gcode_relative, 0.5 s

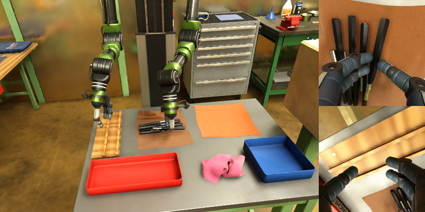R 558 -213 953, 0 1 -100, -97 23 0, 44, tips 0 -31 146, 12 30 147, -12 30 147. L 528 79 889, -18 -2 -98, 97 15 -18, 8, tips 0 17 144, 12 -7 146, -12 -10 146. Base. Camera 1395 76 1560, -84 -4 -54, -3 100 -4

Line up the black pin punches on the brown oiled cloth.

T1 G91 G1 X0.0 Y0.0 Z0.0 A0.0 B0.0 C0.0 S43.8
T2 G91 G1 X-2.9 Y-5.4 Z-8.8 A0.6 B1.1 C5.3 S0.0
